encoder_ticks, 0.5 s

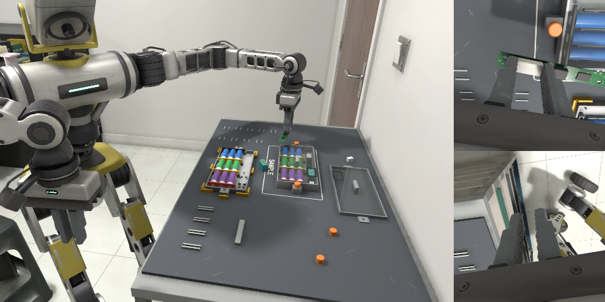R joints 119 45 -116 113 -73 78 -68, 399 -179 119, 0 0 -100, -77 -64 0, 15. L joints 100 97 -98 91 -92 92 17, 319 574 83, 0 1 -100, 39 -92 -1, 27. Torso joints 381. Base. Camera 903 -313 516, -62 63 -45, 71 71 1
3398,2559,723,3336,1215,2931,1275,15,3190,3151,936,3079,1002,3099,2237,27,381,0,0,2048

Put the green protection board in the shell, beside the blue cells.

3396,2559,722,3337,1212,2929,1276,15,3223,3170,893,3397,1011,3099,2639,22,383,0,0,2048
